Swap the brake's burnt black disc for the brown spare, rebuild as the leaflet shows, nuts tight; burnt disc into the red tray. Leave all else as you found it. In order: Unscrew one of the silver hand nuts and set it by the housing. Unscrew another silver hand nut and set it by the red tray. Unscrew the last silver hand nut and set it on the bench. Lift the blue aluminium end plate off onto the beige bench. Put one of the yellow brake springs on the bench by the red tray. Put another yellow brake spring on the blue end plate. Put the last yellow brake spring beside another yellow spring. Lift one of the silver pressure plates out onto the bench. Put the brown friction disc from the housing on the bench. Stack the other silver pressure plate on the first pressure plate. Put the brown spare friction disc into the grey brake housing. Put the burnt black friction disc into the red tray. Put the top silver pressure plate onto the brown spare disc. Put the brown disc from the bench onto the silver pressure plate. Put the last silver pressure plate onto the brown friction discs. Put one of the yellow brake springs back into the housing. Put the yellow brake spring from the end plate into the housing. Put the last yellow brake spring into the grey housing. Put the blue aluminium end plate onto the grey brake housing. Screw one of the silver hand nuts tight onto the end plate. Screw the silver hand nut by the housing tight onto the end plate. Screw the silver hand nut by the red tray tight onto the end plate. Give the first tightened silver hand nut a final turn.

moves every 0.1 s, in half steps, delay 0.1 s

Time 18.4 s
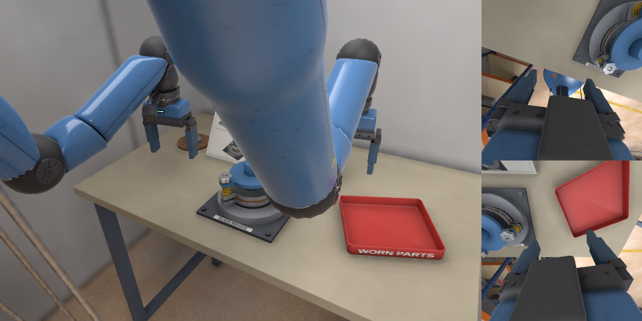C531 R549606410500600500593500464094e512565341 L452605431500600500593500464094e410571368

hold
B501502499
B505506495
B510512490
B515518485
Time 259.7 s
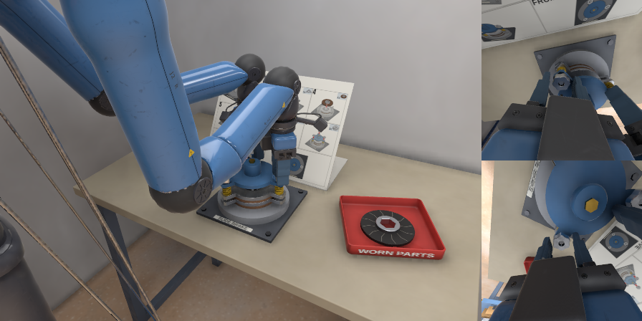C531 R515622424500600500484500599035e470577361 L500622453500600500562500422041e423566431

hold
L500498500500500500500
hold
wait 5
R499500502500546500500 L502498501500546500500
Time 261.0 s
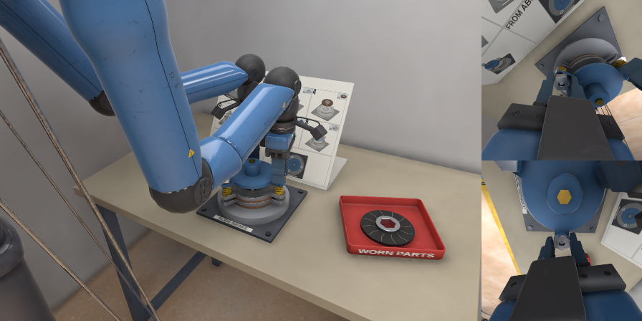C531 R515622424500600500543500590032e470577360 L499622453500600500506500400032e423566431

R500500504500612500500 L500498500500612500500
R500500504500612500500 L500498500500610500500
R501500506500610500500 L501498498500610500500
R501500506500610500500 L501498498500610500500
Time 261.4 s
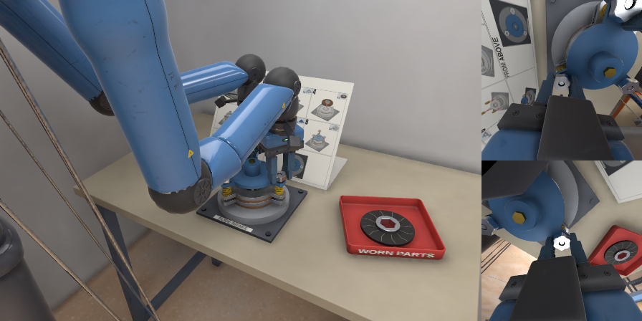C531 R515622424500600500596500528032e469577360 L499622453500600500430500429032e423566431

R501500506500612500500 L501498498500610500500
R503500507501612498500 L500498500500610500500
R504500505501612498500 L500498500500610500500
R504500505501612498500 L500498500500610500500
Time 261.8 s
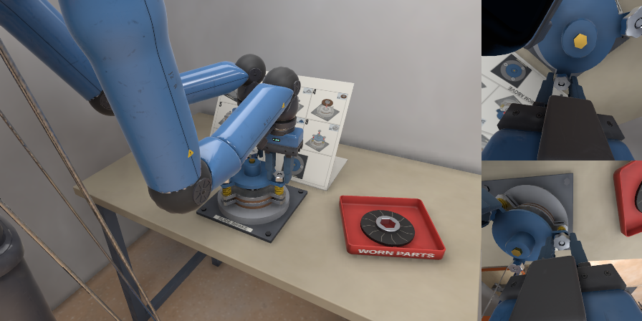C531 R515622424499600499585500447032e469577360 L500622453500600500400500504032e423566431

R504500505501610498500 L500498500500610500500
R505500503501610498500 L500498500500610500500
R505500503499604497513 L500498500500602500513
R505500503499566497500 L500498500500562500500
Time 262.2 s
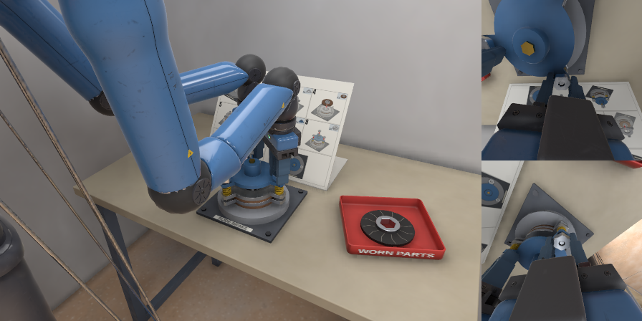C531 R515622424499600500519500402032e469577360 L500622453500600500436500577032e423566431

R506500502501524498500 L500498500500522500500
R504500500
hold
hold
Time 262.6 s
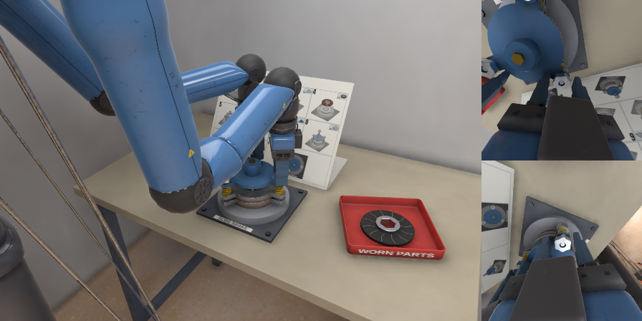C531 R516622424500600500500500400045e469577360 L500622453500600500451500587045e423566431

R498498499500492500500 L498498499500492500500
R498498499500450500500 L500498500500450500500
R500500500500406500500 L500500500500406500500
R500500500500388500500 L500500500500386500500
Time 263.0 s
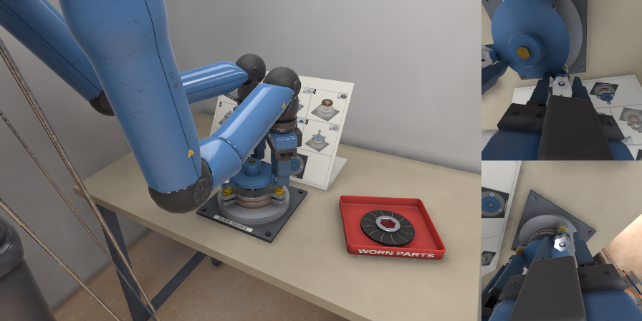C531 R515622424500600500526500403045e469577360 L500622453500600500430500572045e423566431

R500500500498384499500 L500500500500382500500
R500500500498382499500 L500500500500382500500
R500498500500382500500 L500500500500382500500
R500498500500382500500 L498498499500384500500
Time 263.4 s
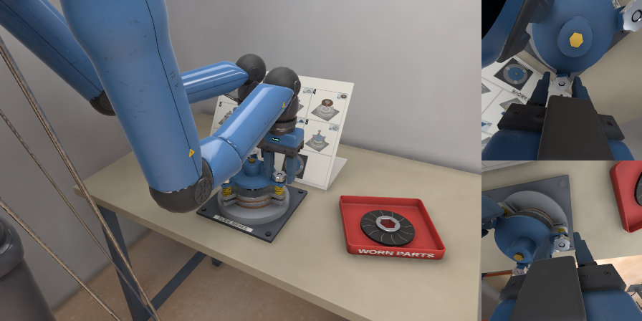C531 R515622424500600500591500459045e469577360 L500622453500600500400500490045e423566431

R500500500500382500500 L498498499500384500500
R500500500500382500500 L500500500500382500500
R500500500500382500500 L500500500500382500500
R498500499500384500500 L500498500500384500500
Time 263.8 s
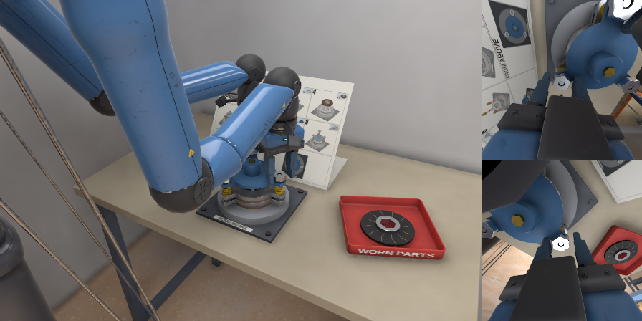C531 R515622424500600500593500536045e470577361 L500622453500600500436500423045e423566431

R498498499500384500500 L500500500500382500500
R500498500500384500500 L500500500500382500500
R500500500500386500460 L500498500500388500460
R500500500500408500460 L500498500500410500460
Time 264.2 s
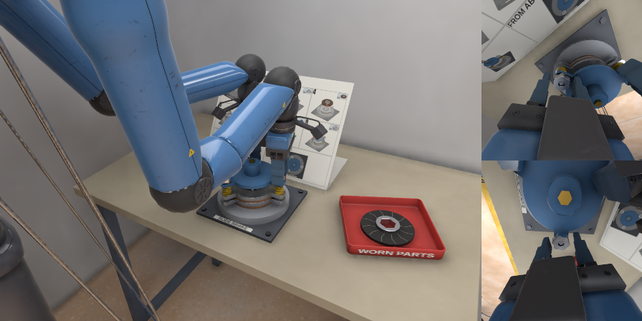C531 R515622424500600500520500598045e470577361 L500622453500600500531500405045e423566431

R500500500500436500460 L500500500500436500460
R500500500500468500500 L500500500500466500460
R498500499500490500460
hold
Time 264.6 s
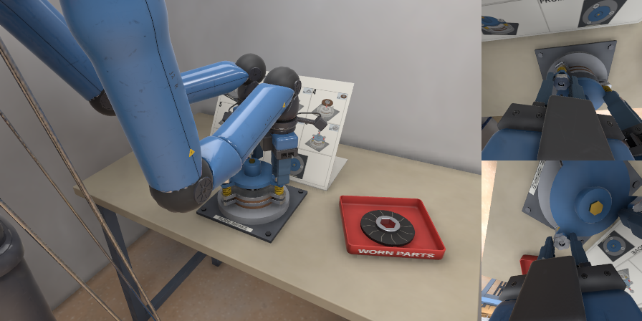C531 R515622424500600499480501598033e470577361 L500622453500600500566500425033e423566431

hold
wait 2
R499500502501548498500 L500500500500546500500
R499500502501594498500 L500500500500592500500
R499500502502608501500 L500500500500608500500
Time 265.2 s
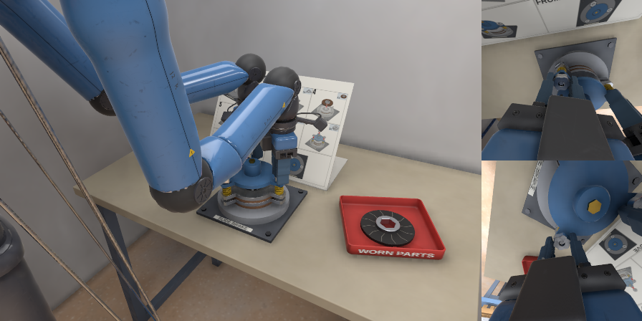C531 R515622424500600500494501600033e470577361 L500622453500600500554500416033e423566431

R499500502502612501500 L500500500500610500500
R499500502500612500500 L500500500500610500500
R500500504500612500500 L500500500500610500500
R500500504501612498500 L500500500500610500500
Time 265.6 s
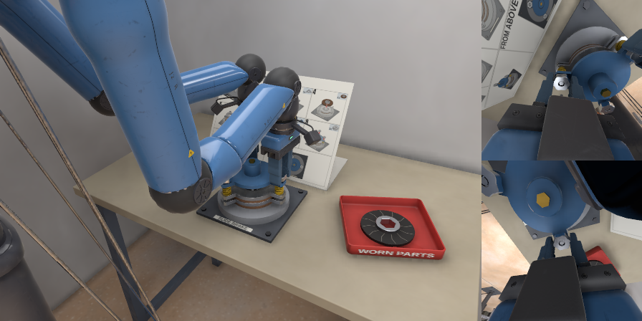C531 R515622424500600500569500573033e469577360 L500622453500600500475500403033e423566431

R501500506501612498500 L500500500500610500500
R501500506500612500500 L500500500500610500500
R501500506501612498500 L500500500500610500500
R503500507501612498500 L500500500500610500500
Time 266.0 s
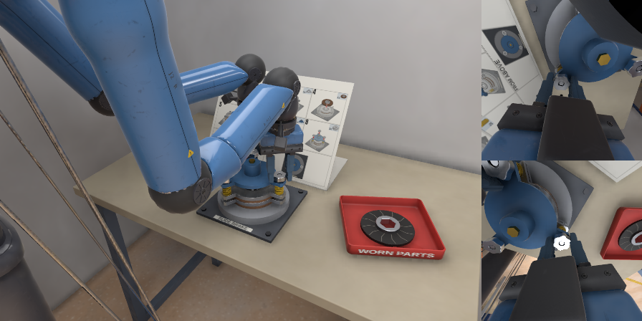C531 R515622424500600499600500497033e469577360 L500622453500600500411500454033e423566431

R504500505503612499500 L500500500500610500500
R504500505501612498500 L502500501500608500500
R504500505501612498500 L502500501500608500500
R505500503501610498500 L502500501500610500500
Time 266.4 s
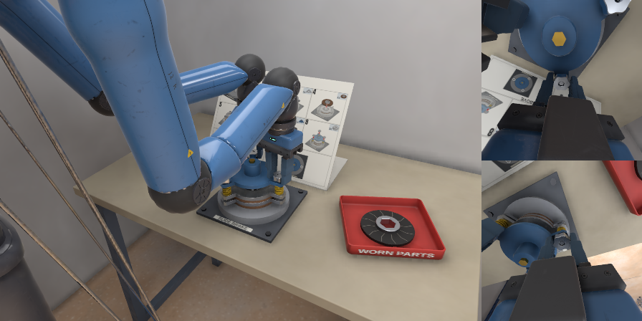C531 R515622424499600499572500431033e469577360 L500622453500600500403500525033e423566431

R505500503501604498512 L502500501500602500512
R505500503501566498500 L502500501500564500500
R505500503501524498500
R504500500 L502500501
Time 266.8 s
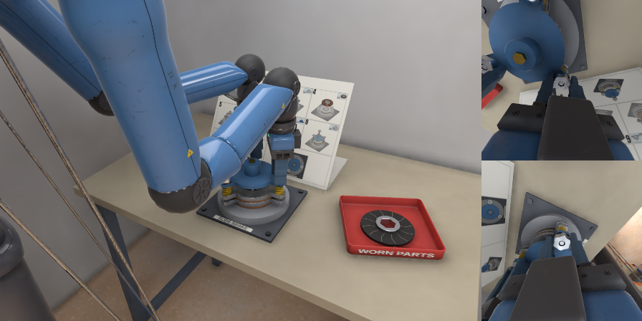C531 R515622424499600500505500400034e469577360 L499622453500600500447500585033e423566431

L500500500500500500500
hold
R498498499500492500500 L498500499500492500500
R497498501500452500500 L498500499500450500500
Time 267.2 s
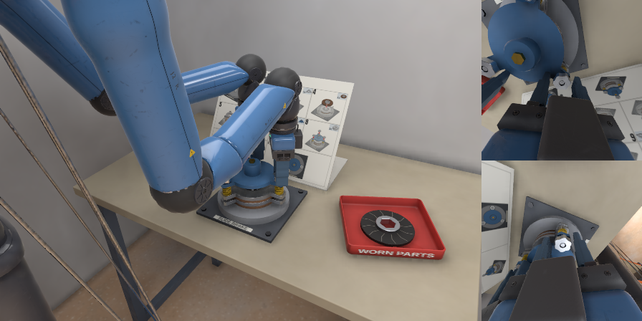C531 R516622424500600500500500400045e470577360 L500622453500600500451500587045e423566431

R500500500500406500500 L500498500500406500500
R500500500500386500500 L500500500500386500500
R500500500500384500500 L500500500500382500500
R500500500500384500500 L500500500500382500500
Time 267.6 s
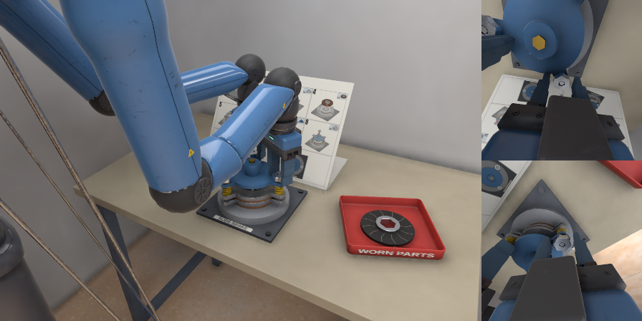C531 R515622424500600500556500417045e470577360 L500622453500600500411500545045e423566431

R500498500501382498500 L500498500500384500500
R500498500501382498500 L500498500500384500500
R498500499500382500500 L498500499500382500500
R500500500500382500500 L498500499499382502500
